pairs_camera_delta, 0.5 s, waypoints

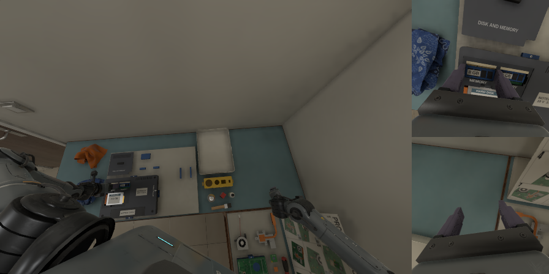R 400 327 770, 43 16 89, 42 84 -35, 80. L -610 317 895, -3 23 97, 100 -7 5, 67. Base. Head 25 68. Camera 1014, 0 -38 -93

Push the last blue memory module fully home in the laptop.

R: position x=+1 y=+0 z=+0 | L: position x=+0 y=+0 z=+0 grip=+15 | base forward=+0 left=+0 turn_left=+0.0
